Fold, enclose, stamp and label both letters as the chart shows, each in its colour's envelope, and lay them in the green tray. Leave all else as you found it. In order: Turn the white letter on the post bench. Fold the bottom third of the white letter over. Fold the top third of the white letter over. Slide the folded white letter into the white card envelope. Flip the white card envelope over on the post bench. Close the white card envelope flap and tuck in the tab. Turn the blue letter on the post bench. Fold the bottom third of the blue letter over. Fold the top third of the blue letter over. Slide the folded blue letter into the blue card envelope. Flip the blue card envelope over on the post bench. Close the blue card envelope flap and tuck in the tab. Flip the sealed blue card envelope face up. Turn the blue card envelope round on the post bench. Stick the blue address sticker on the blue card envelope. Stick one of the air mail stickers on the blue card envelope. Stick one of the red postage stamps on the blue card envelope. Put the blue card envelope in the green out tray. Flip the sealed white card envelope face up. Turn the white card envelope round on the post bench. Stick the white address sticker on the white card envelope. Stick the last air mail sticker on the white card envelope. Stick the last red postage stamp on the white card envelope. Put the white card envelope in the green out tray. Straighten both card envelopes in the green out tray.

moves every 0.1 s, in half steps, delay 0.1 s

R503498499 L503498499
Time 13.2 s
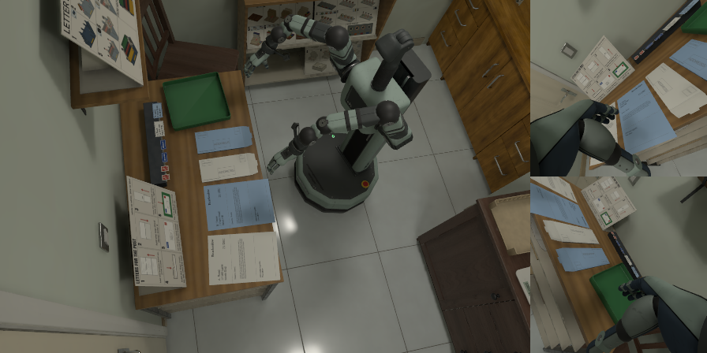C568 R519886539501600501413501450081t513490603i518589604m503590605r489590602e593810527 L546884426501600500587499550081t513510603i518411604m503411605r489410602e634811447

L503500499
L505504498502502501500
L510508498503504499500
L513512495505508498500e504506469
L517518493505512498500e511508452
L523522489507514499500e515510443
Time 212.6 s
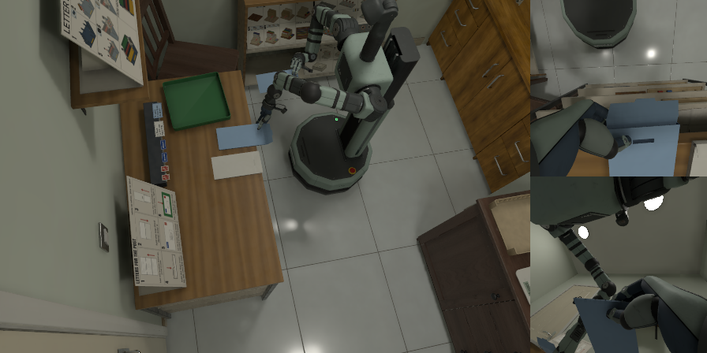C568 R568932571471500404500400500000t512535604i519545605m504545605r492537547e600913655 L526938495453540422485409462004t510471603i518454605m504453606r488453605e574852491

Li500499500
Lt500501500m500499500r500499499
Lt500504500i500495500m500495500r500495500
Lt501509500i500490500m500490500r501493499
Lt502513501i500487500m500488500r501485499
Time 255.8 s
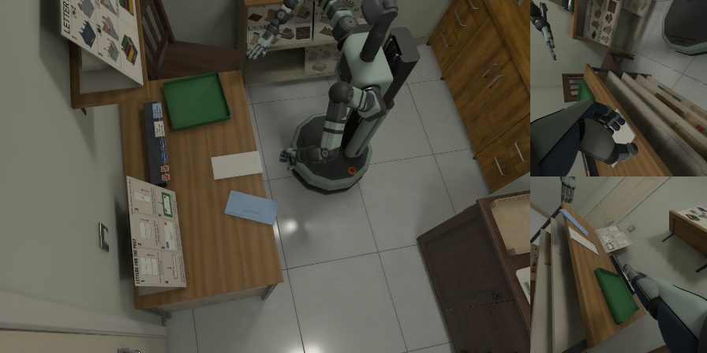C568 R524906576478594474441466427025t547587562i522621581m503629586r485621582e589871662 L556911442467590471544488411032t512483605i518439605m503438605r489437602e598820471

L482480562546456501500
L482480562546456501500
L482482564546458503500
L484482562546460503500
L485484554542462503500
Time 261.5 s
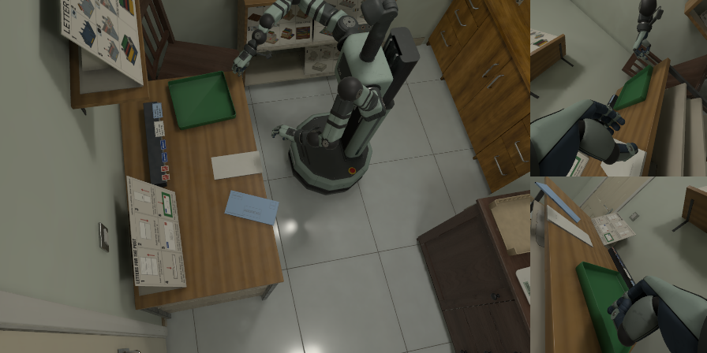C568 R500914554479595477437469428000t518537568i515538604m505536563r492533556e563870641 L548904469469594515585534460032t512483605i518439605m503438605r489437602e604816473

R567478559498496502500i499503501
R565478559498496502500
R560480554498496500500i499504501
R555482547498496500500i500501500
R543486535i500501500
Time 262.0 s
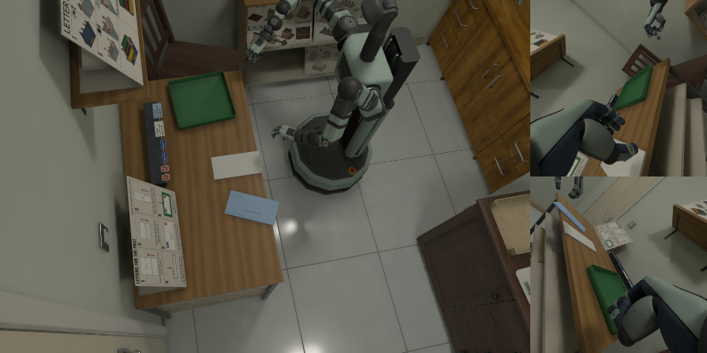C568 R519908571479594474440467427000t518537568i515539604m505536563r492533556e584870660 L548904469469594515585534460032t512483605i518439605m503438605r489437602e604816473

R528490525
R514494512500500500500
hold
R502498498
hold
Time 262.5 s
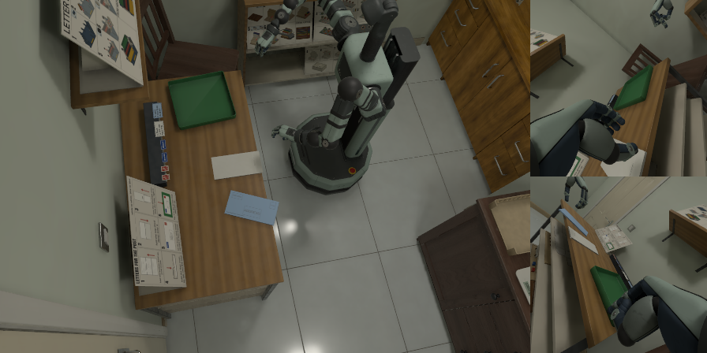C568 R524906576478594474440466427000t518537568i515538604m505536563r492533556e589871662 L548904469469594515585534460032t512483605i518439605m503438605r489437602e604816473

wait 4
R502498498
hold
hold
hold
L502500500
L502506502e499502492
L501516508503502496500e503504482
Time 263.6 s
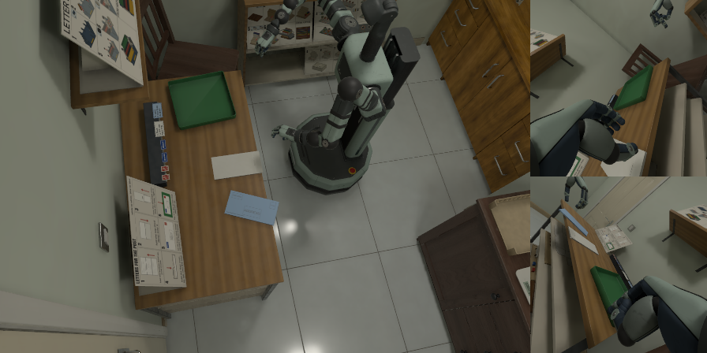C568 R524906576479594474440466427000t518537568i515538604m505536563r492533556e589871662 L548905469469594515585534460032t512483605i518439605m503438605r489437602e604816473

L500522512503504494500e504506474
L499526518505506495500e507508467
L498528526505508495500e509512457
L495530532505510495500e514516450
L492524537505512495500e517518444
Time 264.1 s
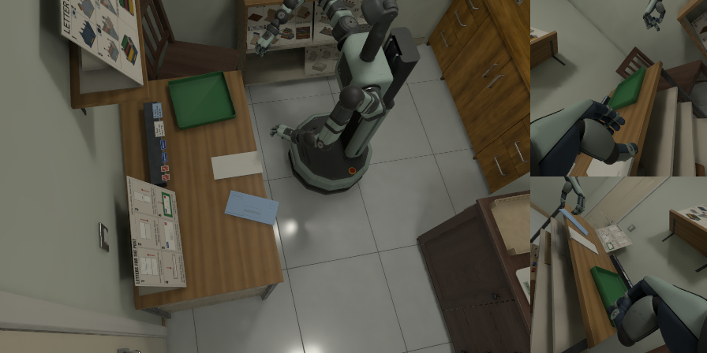C568 R524906576479594474440466427000t518537568i515538604m505536563r492533556e589871662 L547912475475595520584532456032t512483605i518439605m503438605r489437602e605817465

L489518543507512497500e520522440
L489508545506512499500e524526437
L487500544504512501500e529532436
L485490540504510503500e531538434
L486484534504508503500e533546432
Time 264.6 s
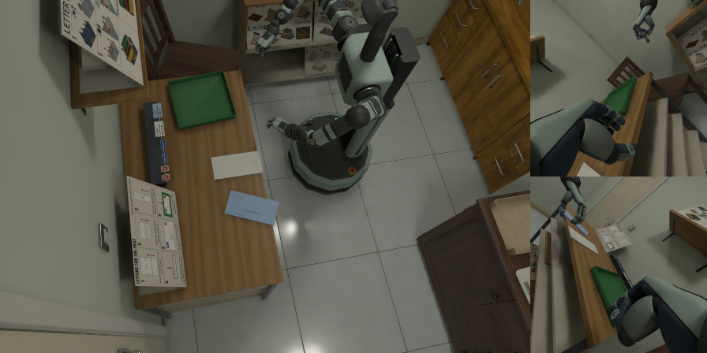C568 R524906576479594474440466427000t518537568i515538604m505536563r492533556e589871662 L543914488479594528578533447032t512483605i518439605m503438605r489437602e613826445

L490480525504504503500e535554433
L496480514504500503500e539562433
L502480498501496504500e542568438
L506480485499492504500e546570443
L508482473497490504500e546568453
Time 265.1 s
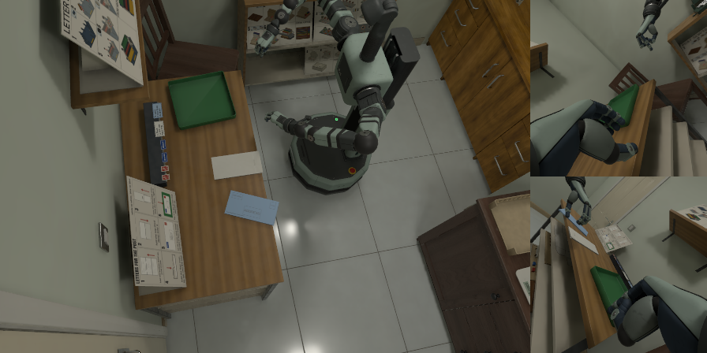C568 R524906576479594474440466427000t518537568i515538604m505536563r492533556e589871662 L542909491476593529577536448032t512483605i518439605m503438605r489437602e625843428

L512484461495490503500e546566463
L516484454494488501500e548562469
L516486450492486501500e544552477
L518490448492486501500e541548482
L520492451494488501500e540538488
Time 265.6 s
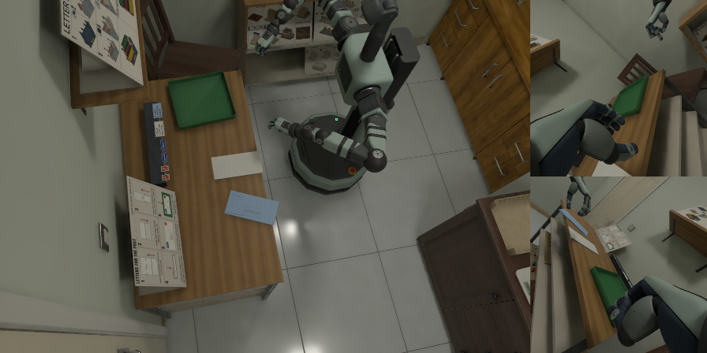C568 R524906576479594474440466427000t518537568i515538604m505536563r492533556e589871662 L545905480471593521582536454032t512483605i518439605m503438605r489437602e636856420

L519492456494490501500e533528493
L516494466494492499500e521526495
L512496478496494499500e512516498
L506500487498496500500
L503498496
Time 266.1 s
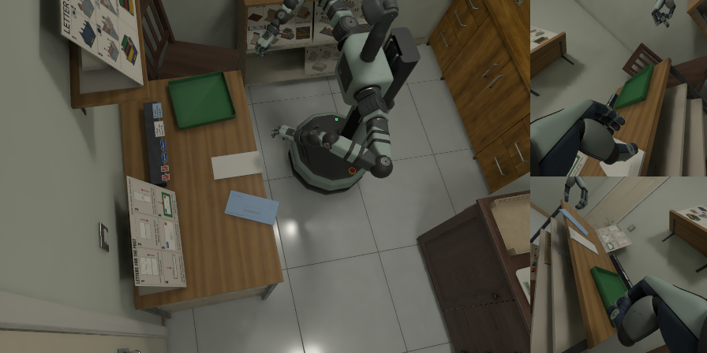C568 R524906575479594474440466427000t518537568i515538604m505536563r492533556e589871662 L548904470469594515585534460032t512483605i518439605m503438605r489437602e644865418

hold
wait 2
B501502500
B502507500
B504515500
B507522500
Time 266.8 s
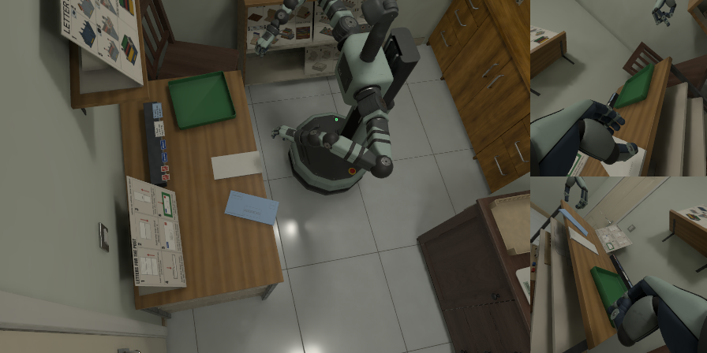C568 R524906574479594474440466427000t518537568i515538604m505536563r492533556e589871659 L548904468469594514585534460032t512483605i518439605m503438605r489437602e644865415

B509529500
B511536500
B513542500
B514547500
B516552500
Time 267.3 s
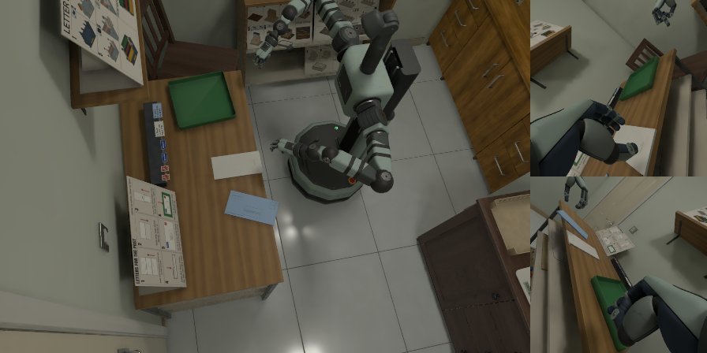C568 R522906554479594474440466427000t518537568i515538604m505536563r492533556e587871638 L546904448469594514585534460032t512483605i518439605m503438605r489437602e643865394

B517557500
B518560500
B519563500
B520566500
B521568499
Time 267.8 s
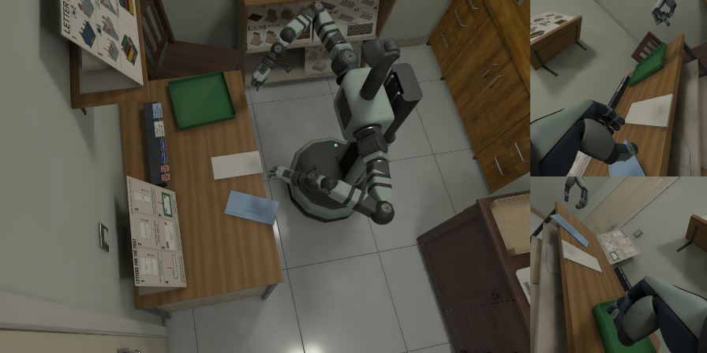C568 R520906524479594474440466427000t518537568i515538604m505536563r492533556e585871611 L544904418469594515585534460032t512483605i518439605m503438605r489437602e640865367

B521569499
B521569500
B520568500
B520566500
B519564500
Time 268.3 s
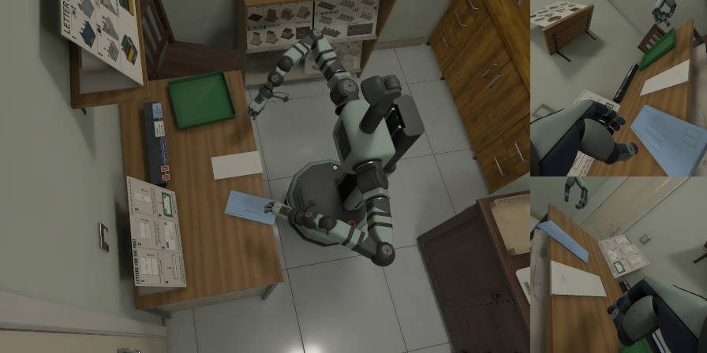C568 R517906485479594474440467427000t518537568i515538604m505536563r492533556e582871572 L541904379469594515585534460032t512483605i518439605m503438605r489437602e637865328

B518561500
B518557500
B517553500
B515548500
B513543500
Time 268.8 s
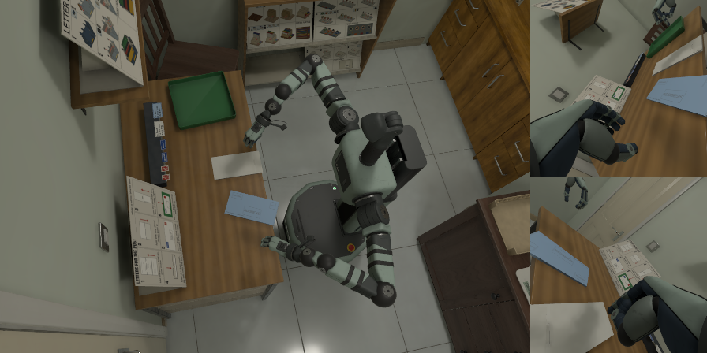C568 R514906448479594474440467427000t518537568i515538604m505536563r492533556e579871533 L538904342469594515585534460032t512483605i518439605m503438605r489437602e634865288

B511537500
B509531500
B507524500
B505518500
B503510500
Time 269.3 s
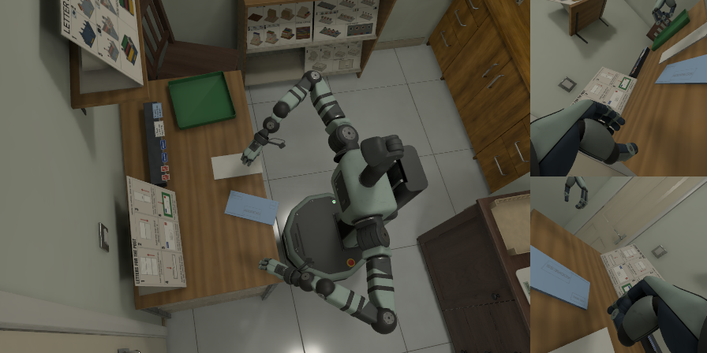C568 R513906430478594474440467427000t518537568i515538604m505536563r492533556e578871516 L537904324469594515585534460032t512483605i518439605m503438605r489437602e633865272

hold
hold
hold
hold
hold
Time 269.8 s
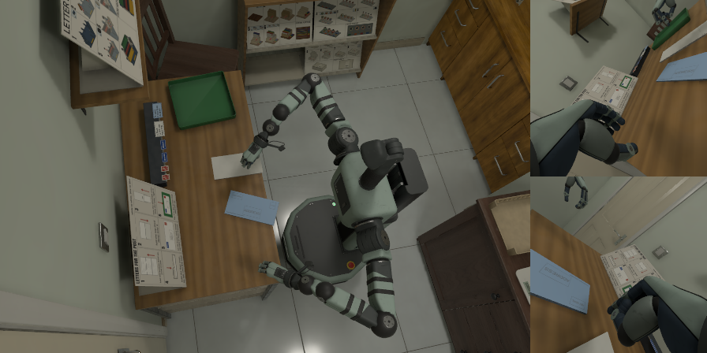C568 R513906429478594474440466427000t518537568i515538604m505536563r492533556e578871516 L537904323469594514585534460032t512483605i518439605m503438605r489437602e633865271

hold
hold
hold
Lt501499500i500498500
Lt518495500i501487500m500494502r500499500
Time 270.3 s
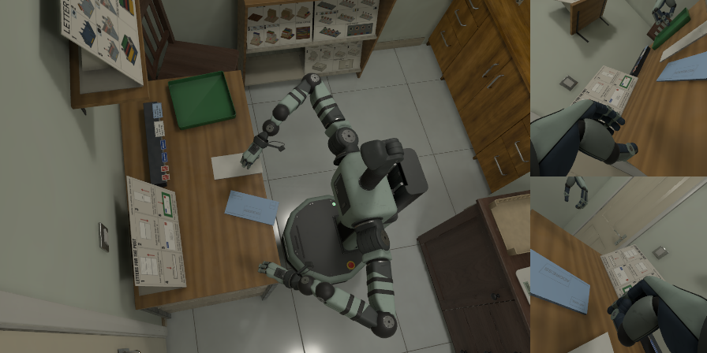C568 R513906429479594474440466427000t518537568i515538604m505536563r492533556e578871516 L537904323469594515585534460032t512483605i518439605m503438605r489437602e633865271

Lt537475492i502469496m500473502r500490501
Lt543457478i503454486m500454496r498471499
Lt528445465i504458481m500444482r497455490
Lt498447463i503470481m500458479r497457484
Lt488466474
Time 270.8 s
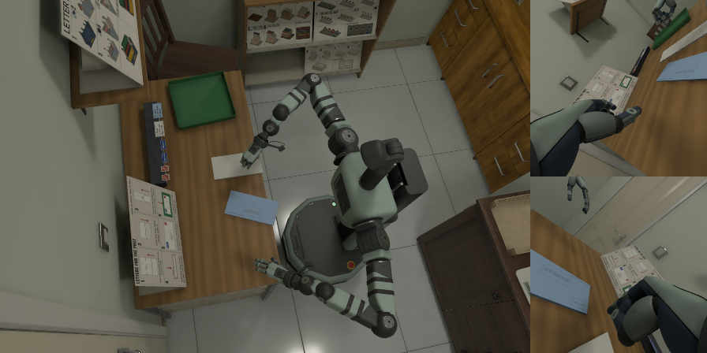C568 R513906429479594474440466427000t518537568i515538604m505536563r492533556e578871516 L537904323469594515585534460039t559447588i521395595m503395603r488411602e633865271

Lt490486490i500497497m500496496r499488491
Lt499502502i496514511m500512509
Lt498514510i492540523m500547518r501524512
Lt489526511i492564520m501579497r504566506
Lt477535505i496563510m502575470r506579475
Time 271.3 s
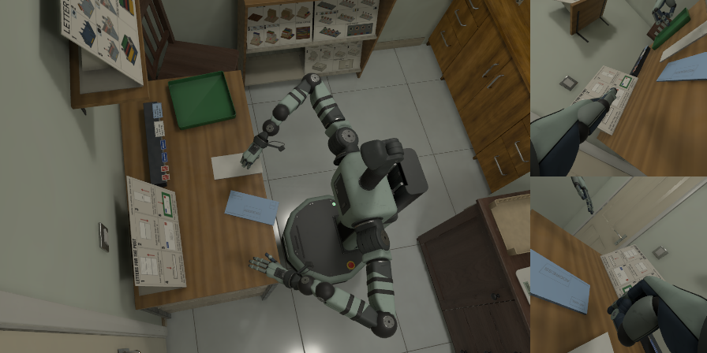C568 R513906429479594474440466427000t518537568i515538604m505536563r492533556e578871516 L537904323469594515585534460006t548421570i516404601m503401604r486396595e633865271

Lt473536496i499541500m502545457r505558459
Lm501514470r503522462
Lt489513496
Lt494506498i500501500r500500493
R500502498500498500500 L503500507
